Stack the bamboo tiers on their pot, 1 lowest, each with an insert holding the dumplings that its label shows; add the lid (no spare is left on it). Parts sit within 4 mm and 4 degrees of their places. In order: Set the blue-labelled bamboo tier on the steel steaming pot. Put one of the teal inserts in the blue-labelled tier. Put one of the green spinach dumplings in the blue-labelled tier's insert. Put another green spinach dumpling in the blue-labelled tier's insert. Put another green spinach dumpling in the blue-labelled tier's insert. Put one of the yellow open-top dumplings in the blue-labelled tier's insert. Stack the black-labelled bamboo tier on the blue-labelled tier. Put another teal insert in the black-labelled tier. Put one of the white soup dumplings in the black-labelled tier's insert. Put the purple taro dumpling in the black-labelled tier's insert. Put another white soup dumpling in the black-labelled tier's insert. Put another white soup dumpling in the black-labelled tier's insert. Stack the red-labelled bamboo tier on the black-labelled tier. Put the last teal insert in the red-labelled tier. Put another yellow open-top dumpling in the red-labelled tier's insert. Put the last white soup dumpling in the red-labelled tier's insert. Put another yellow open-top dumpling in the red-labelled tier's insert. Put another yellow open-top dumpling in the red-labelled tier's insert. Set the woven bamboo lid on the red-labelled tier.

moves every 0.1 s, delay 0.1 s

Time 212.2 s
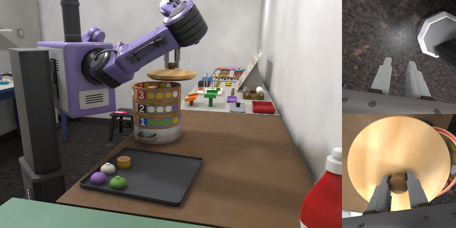C516 R501530529500600500402500482030e511493448 L401555639500600500507500400028e326534625

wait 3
R499499500
hold
hold
R490501502
R481503504
R469505506499500500500
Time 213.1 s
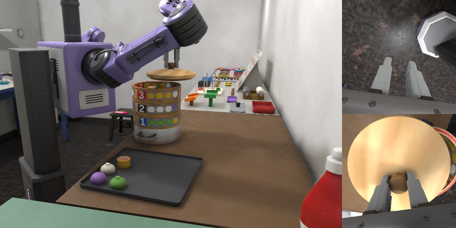C516 R501530530500600500402500482030e511493448 L401555639500600500507500400028e326534625

R464506507
R467507506
R475508504
R486511502
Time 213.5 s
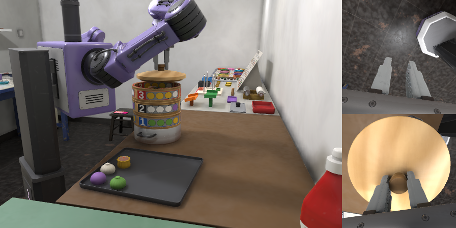C516 R490532532501600499402500482030e510489452 L401555639500600500507500400028e326534625

R494513500e505506502
R499514500
R500512500
R501508500
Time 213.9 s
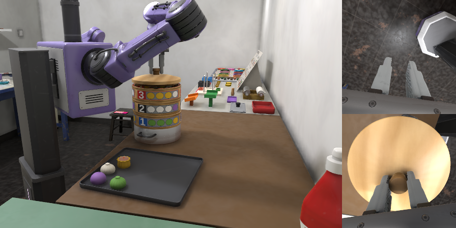C516 R486537532500600499402500482030e511489453 L401555639500600500507500400028e326534625

R500505500
R500503500
R500503500500500500517
hold
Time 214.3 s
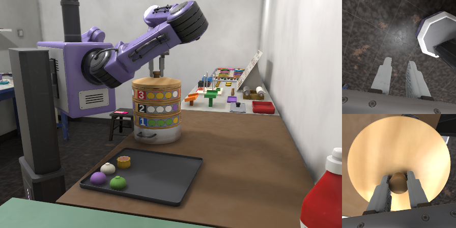C516 R486539532500600499402500482030e512491453 L401555639500600500507500400028e326534625

hold
hold
R500499499
R499493499
R499485498500500500540
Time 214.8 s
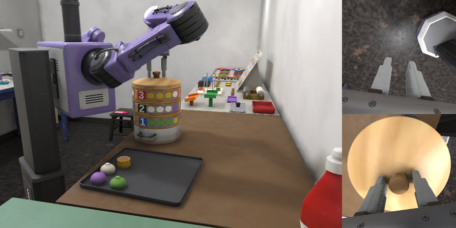C516 R486539532500600499402500482047e512491453 L401555639500600500507500400028e326534625

R494471491500500500540
R489460481500500500535
R482454469
R477455460e482496470
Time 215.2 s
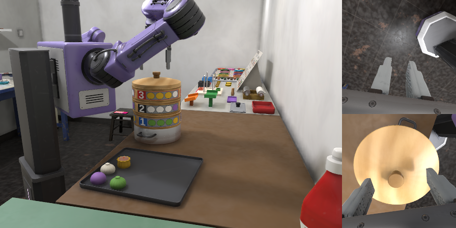C516 R484529529500600499402500482094e509488451 L401555639500600500507500400028e326534625

R474464453500500500500e486506470
R474474453e494515474
R479489461e498517480
R486500473e501515487
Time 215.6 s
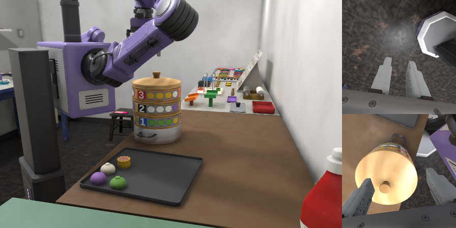C516 R475517514500600501402500482094e504489440 L401555639500600500507500400028e326534625

R493505486e501509493
Re501504498
R499501499
hold
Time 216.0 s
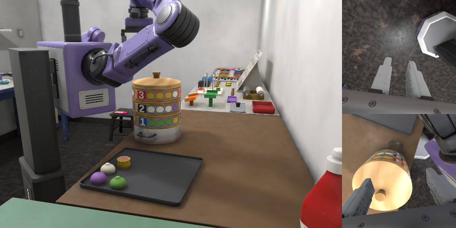C516 R473518509500600500402500482094e504493437 L401555639500600500507500400028e326534625

hold
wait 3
R501500499
hold
hold
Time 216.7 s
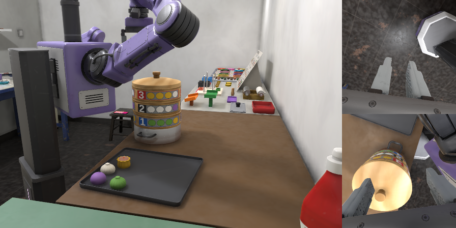C516 R473518509500600500402500482094e504493437 L401555639500600500507500400028e326534625

R500500500
hold
hold
hold
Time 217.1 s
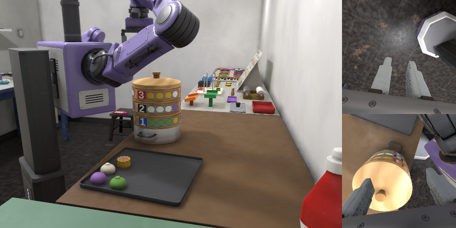C516 R473518508500600500402500482094e504493437 L401555639500600500507500400028e326534625

hold
hold
hold
hold
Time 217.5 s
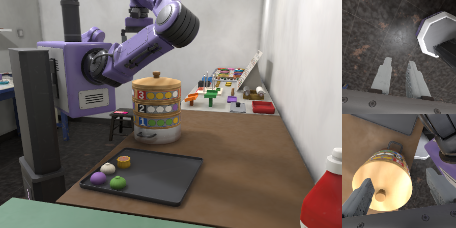C516 R473518508500600500402500482094e504493437 L401555639500600500507500400028e326534625

done
